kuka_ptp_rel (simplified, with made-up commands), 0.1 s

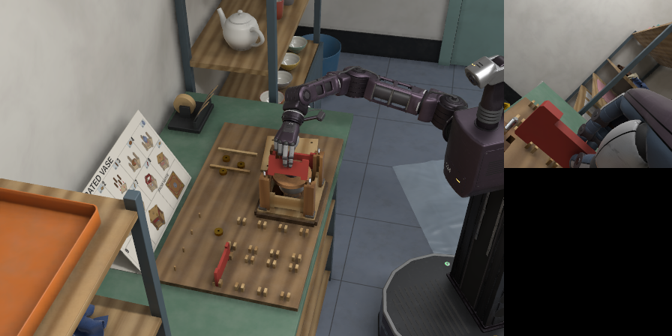R joints 99 44 -82 76 121 -51 -33, 611 -102 220, 22 34 -91, 47 78 40, 3, tips 13 31 104, 20 47 105, 6 47 106, -9 36 47, -18 35 42. Torso joints 544. Base. Camera 1024 1245 1468, -16 -73 -67, -97 25 -4

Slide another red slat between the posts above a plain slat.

PTP_REL {A1 -0.62, A2 0.05, A3 0.26, A4 0.08, A5 0.01, A6 0.31, A7 -0.78}
GRIP(0.0)
